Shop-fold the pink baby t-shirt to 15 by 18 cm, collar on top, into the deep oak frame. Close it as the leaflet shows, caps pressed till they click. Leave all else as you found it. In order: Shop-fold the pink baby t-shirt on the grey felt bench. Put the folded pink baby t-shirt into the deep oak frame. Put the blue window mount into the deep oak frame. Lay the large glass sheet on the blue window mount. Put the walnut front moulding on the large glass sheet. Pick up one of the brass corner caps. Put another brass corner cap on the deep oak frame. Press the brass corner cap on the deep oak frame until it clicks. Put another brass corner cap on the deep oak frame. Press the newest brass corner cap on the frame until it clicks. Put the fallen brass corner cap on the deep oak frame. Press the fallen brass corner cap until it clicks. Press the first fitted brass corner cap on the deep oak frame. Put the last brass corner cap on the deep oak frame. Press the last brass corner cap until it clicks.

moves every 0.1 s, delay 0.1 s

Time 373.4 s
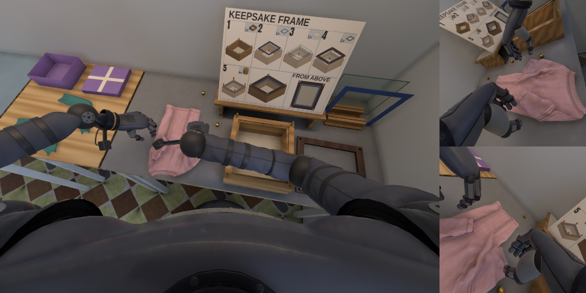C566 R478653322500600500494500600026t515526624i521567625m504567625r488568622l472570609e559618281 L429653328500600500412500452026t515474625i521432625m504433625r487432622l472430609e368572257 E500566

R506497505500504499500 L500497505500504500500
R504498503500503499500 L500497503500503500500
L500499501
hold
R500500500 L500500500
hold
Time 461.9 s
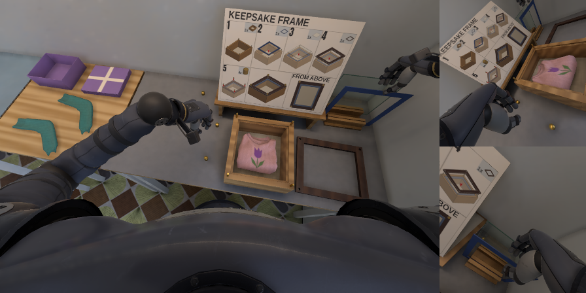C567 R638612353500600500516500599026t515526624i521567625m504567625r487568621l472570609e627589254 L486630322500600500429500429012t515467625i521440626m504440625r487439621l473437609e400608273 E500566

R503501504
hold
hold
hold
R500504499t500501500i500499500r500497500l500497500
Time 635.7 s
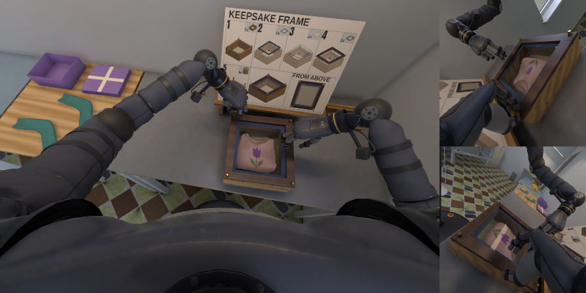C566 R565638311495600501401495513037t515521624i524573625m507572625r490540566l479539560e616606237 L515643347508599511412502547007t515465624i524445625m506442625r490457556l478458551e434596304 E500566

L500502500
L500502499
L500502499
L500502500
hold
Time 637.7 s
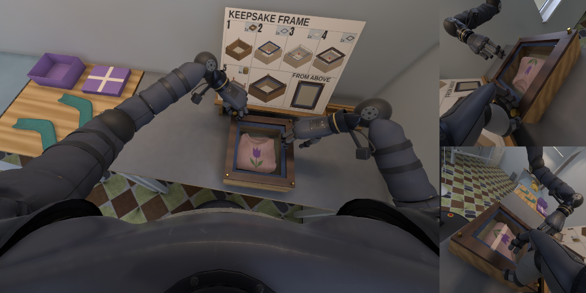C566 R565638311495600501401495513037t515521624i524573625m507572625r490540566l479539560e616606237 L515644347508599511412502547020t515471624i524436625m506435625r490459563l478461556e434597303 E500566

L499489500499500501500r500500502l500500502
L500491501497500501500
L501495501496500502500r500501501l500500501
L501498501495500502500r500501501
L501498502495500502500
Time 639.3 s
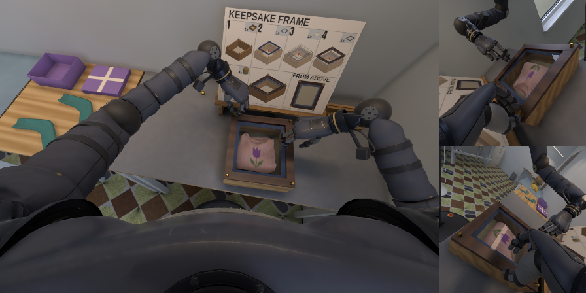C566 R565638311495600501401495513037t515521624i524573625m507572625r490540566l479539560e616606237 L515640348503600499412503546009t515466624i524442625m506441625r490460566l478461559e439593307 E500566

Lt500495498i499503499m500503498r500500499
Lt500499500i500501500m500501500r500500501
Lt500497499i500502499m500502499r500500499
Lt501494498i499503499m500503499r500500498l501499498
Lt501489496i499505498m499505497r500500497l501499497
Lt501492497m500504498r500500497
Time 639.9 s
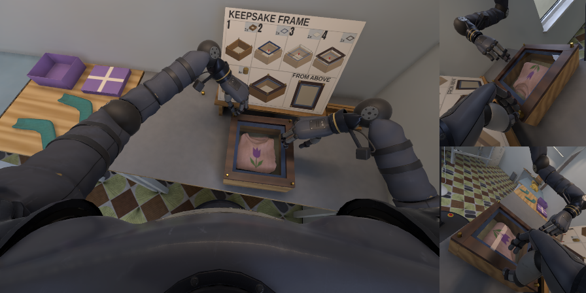C566 R565638311495600501401495513037t515521624i524573625m507572625r490540566l479539560e616606237 L515640348503600499412503546000t516458622i523446624m506446624r490460565l479461558e439593307 E500566

Lm500502499r500500497l501500498
Lt500504502i500499501m500498502r500500497l501500498
Lr500500497l500500498
Lm500499501r500499498l500499498
Lt499503502i500498501m500498501r500500503l500501503
Lt499502501r500500503
hold
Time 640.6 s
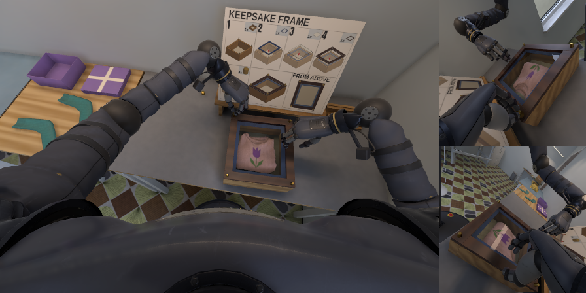C566 R565638311495600501401495513037t515521624i524573625m507572625r490540566l479539560e616606237 L515640348503600499412503546001t515461624i523445625m506445625r490460562l479461556e439593307 E500566

L500501500r500500502l500500502
L500502500r500500502
L500504500r500500502l500500502
L500504500r500500502
L500504500
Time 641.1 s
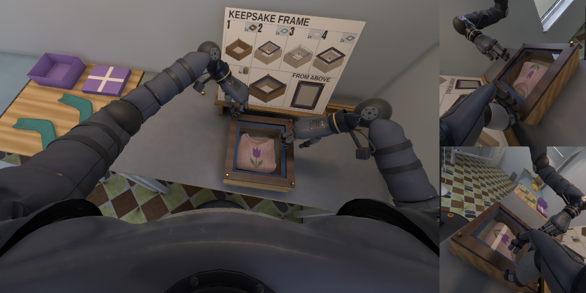C566 R565638311495600501401495513037t515521624i524573625m507572625r490540566l479539560e616606237 L515641348503600499412503546002t515462625i523444626m506445625r490460565l479461559e440593307 E500566

L499505500
hold
Lm501499501
Lm501498501
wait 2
L499506499
L499507499
L498508499m500498502
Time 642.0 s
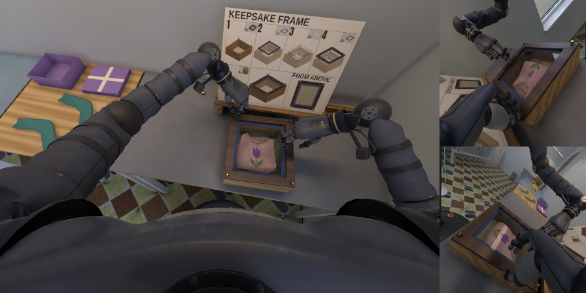C566 R565638311495600501401495513037t515521624i524573625m507572625r490540566l479539560e616606238 L516641348503600499411503546003t515462625i523444626m507445624r490460566l479461560e440593307 E500566

L498509499499501501500t500500499i501500499
Lm500497502
Lm500499501
Li500501500
Lt501500500i499501500m500503499
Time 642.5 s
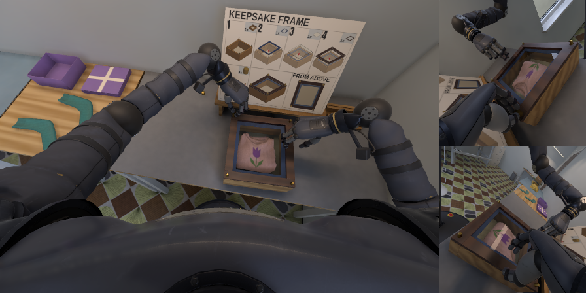C566 R565638311495600501401495513037t515521624i524573625m507572625r490540566l479539560e616606238 L516642348503600499412503547004t514462623i524443625m507443626r490460566l479461560e440593307 E500566

Lt501496499i499503499m499505497r500500498l500499498
L499508500r500500497l501500497
L499509500l501500497
L499510500m500503499r500500497l501500498
L499511499t501496499l500499498
Lr500499498
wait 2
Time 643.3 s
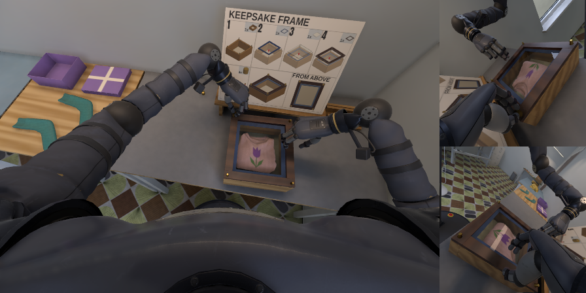C566 R565638311495600501401495513037t515521624i524573625m507572625r490540566l479539560e616606238 L516642348503600499412503547002t514462623i524444625m506445625r491459561l479460555e441593307 E500566

L499512500
L499513500
L499514499
L499515499
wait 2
L499517500
L499518500
L498519499
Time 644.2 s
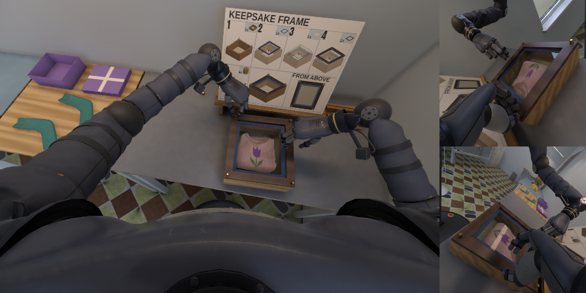C566 R565638311495600501401495513037t515521624i524573625m507572625r490540566l479539560e616606238 L516642349503600499412503547002t515462623i524444625m506445624r491459561l479460555e441593308 E500566

L499520499
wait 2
L498521500
L498522500
L498523500
L498524500
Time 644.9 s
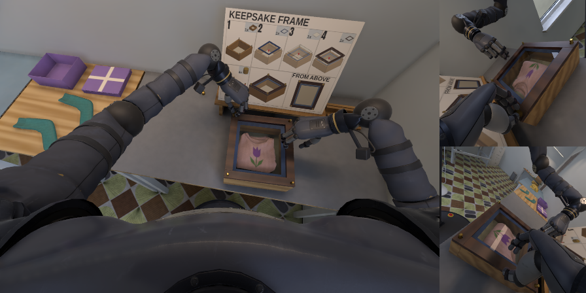C566 R565638311495600502401495513037t515521624i524573625m507572625r490540566l479539560e616606239 L516642349504600500412503547002t514462623i524444625m506445624r491459561l479460555e441593308 E500566

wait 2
L499520500
L498517500
L498513500
L499509499e497500500
L499506499
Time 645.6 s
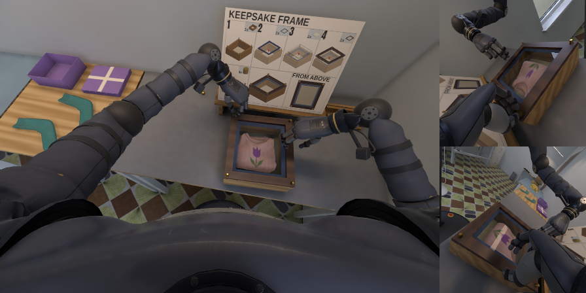C566 R565638311495600501401495513037t515521624i524573625m507572625r490540566l479539560e616606238 L516642349503600499412503547002t515462623i524444625m506445625r491459561l479460555e441593307 E500566

L499503499
L499499499
L499496499
Lm500504498
L499498499500500500500m500504498r499499499
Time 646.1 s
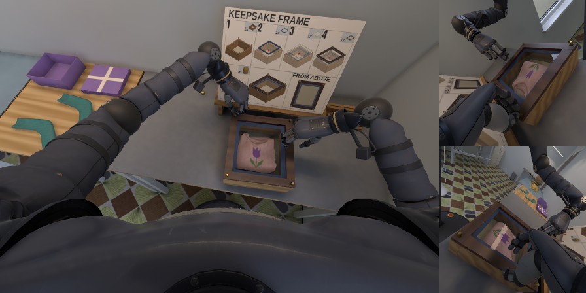C567 R565637310495600501401495513037t515521624i524573625m507572625r490540566l479539560e616606237 L515641348502600499412503547000t515460623i524445624m506444626r491459561l479460555e439592307 E500566

Lt501497500l500500499
Lt501496499i499502500r500499498l500499499
Lt501495498i499503499m500505497r500499498l500499498
hold
Lt501500500i500500499m500502498r500501500l501501500
L500498499t500507501i500495500m500496499r500502503l501501504
Lt500512502i500491500m500492499r500501503l500501504
Lt500513502i500492501m500492500
Lr500500502l500500502
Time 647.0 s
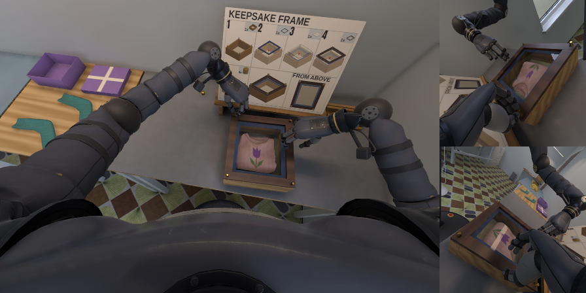C567 R565638311495600501401495513037t515521624i524573625m507572625r490540566l479539560e616606237 L515640348502600499412503547007t515463623i523441625m506441625r490459561l479460556e440592307 E500566

Lt500503501r500500502l500500502
Lr500500502
Lr500500502
Lr500500502l501500501
hold
L500502500r500501501
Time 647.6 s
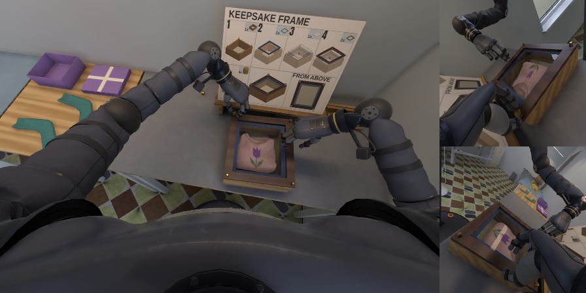C566 R565638311495600501401495513037t515521624i524573625m507572625r490540566l479539560e616606237 L515640348502600499412503547020t515471625i523436625m506435625r490459565l478460559e439592308 E500566

L500504500
L500504500
L500504500
L500504500
L501504500
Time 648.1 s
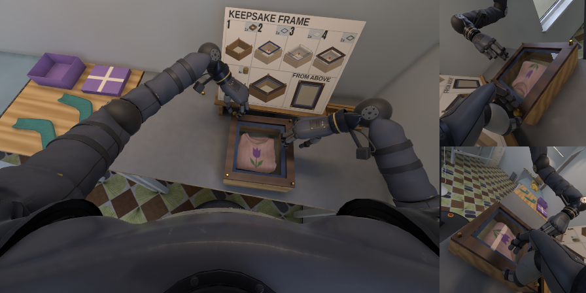C566 R565638311495600501401495513037t515521624i524573625m507572625r490540566l479539560e616606237 L515642348502600499412503547020t515471625i523436625m506435625r490460566l479460559e440592307 E500566

L501504500
L500503499
L500502499
hold
hold
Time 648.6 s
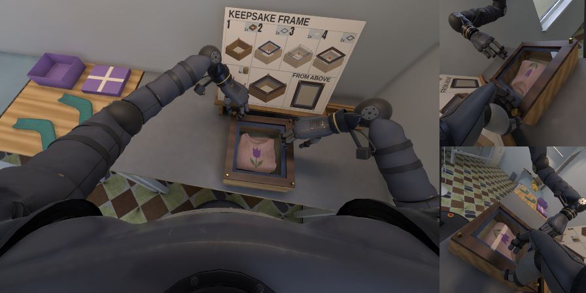C566 R565638311495600501401495513037t515521624i524573625m507572625r490540566l479539560e616606237 L515644347502600499412503547020t515471625i523436625m506435625r490460566l479460559e440593307 E500566

hold
Lt500493500i500505500m500505500
hold
Lt500493500i500505500m500505500
Lt500499499i500505500m500506500
Li500501500m500505500
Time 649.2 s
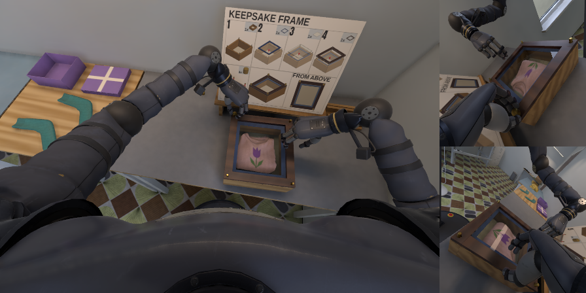C566 R565638311495600501401495513037t515521624i524573625m507572625r490540566l479539560e616606237 L516644348502600499412503547011t515467626i524440626m506441626r490460566l479460559e440593307 E500566

Lm500506500
Lt500492498i500503499m500501499
Lt501487497i499505499m500502498r500499498l500500498
Lt501489498i499504499m500501498r500500497
Lt501489497i499504498m500503498r500500497l500500497
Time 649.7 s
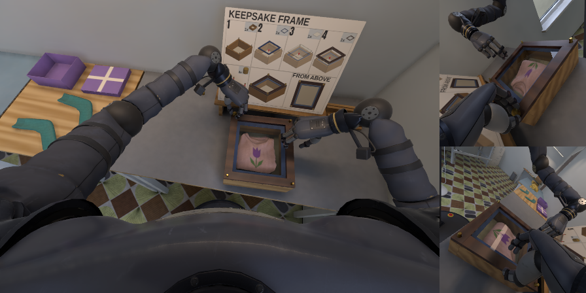C567 R565638311495600501401495513037t515521624i524573625m507572625r490540566l479539560e616606237 L515644348502600499412503547008t515466625i524442626m506443626r490460565l479460558e440593307 E500566

Li499505498m500504498r500500497
Lr500500497l501500498
Lr500500497l501499498
Lt501489497r500500497l501499498
Li499506498l500500498
Lr500499497l500500498
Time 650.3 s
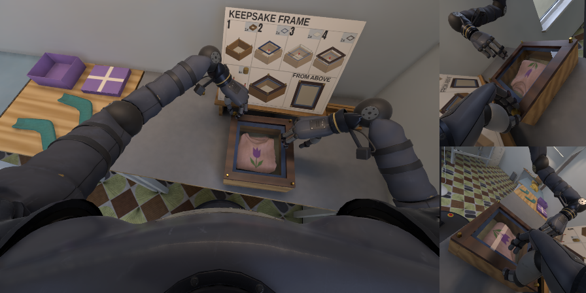C567 R565638311495600501401495513037t515521624i524573625m507572625r490540566l479539560e616606237 L515644348502600499412503547008t515466625i524442625m506443625r490460559l479460554e440593307 E500566

Ll500500498
hold
hold
L500499500t501488496r499499499l500499499
Lt501487496m500505497
L500498500r499499499
Lr500498499l500499499
L500497500i498506498
Lt502487496
hold
Li499507498
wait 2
Lt501493498i499503499m500503499
L500499499t499500500i499500500m500500501
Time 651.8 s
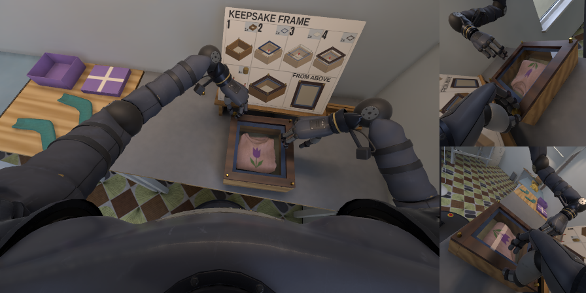C567 R565638311495600501401495513037t515521624i524573625m507572625r490540566l479539560e616606237 L515644348502600499412503547009t516466625i524441626m507443625r490457556l478458551e440593307 E500566

Lt500502500i500498500m500498500
L500497500t500503500i500497500m500497500
L499493500t500503499i500496499m500496499
L498489500500499500500t500507500i500493500m500492500r500501502l500501501
L492488500500497500500i500493500m500492500r500504504l501503503
L485489501500494500500r500501505l500501504
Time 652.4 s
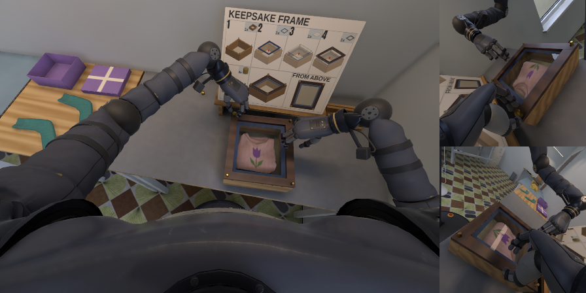C566 R565638311495600501401495513037t515521624i524573625m507572625r490540566l479539560e616606237 L515640348503600499411503546022t515472625i524435626m507436625r490457557l478458551e439592307 E500566

L478493501500491500500t500502500r500501503l501502504
L473495501500489500500r500499505l501501506
L471497502500488500500
L472498503499487500500l500500503
L476499505499487500500r500500502
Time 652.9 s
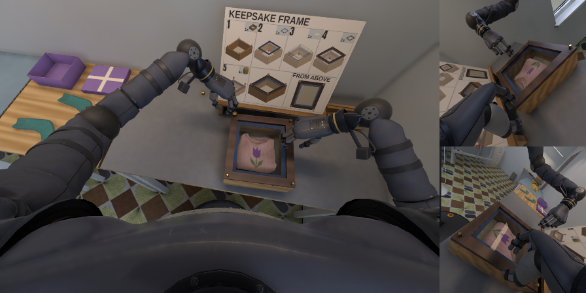C566 R565638311495600501401495513037t515521624i524573625m507572625r490540566l479539560e616606237 L502637349503600500404503529028t515475625i524431626m507432625r490459564l479461559e426594304 E500566

L479500507500487500500
L481501510500487500500r500501501
L482503512500487500500r500501501
L484504513500487500500
L486504514500487500500
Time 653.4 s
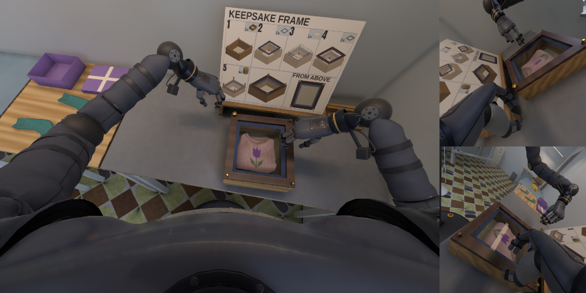C566 R565638311495600501401495513037t515521624i524573625m507572625r490540566l479539560e616606237 L491638354503600500400503504028t515475625i524431626m507432625r490460566l479461559e416595299 E500566

L490505516500487500500
L491507517500487500500
L490505515500488500500e495498498
L487502512501488500500
L484501511501488500500
